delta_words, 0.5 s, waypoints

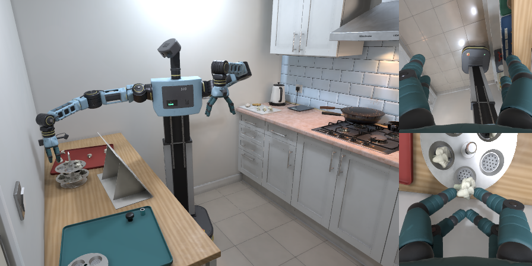R -797 593 1327, 0 100 0, 59 0 -81, 22, tips 19 -19 131, 19 18 131, -19 7 129, -19 -7 129. L 95 353 1322, 0 100 0, -98 0 -20, 112, tips 19 66 131, 19 -66 131, -19 -66 131, -19 66 131. Base. Camera 760, -1 33 94, 100 3 0

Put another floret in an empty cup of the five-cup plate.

R right 1 down 23 away 1 ccw 2 close 14t500507498i500490496m500498498r500502498 L up 1 away 1 tipaway 0 B501500500
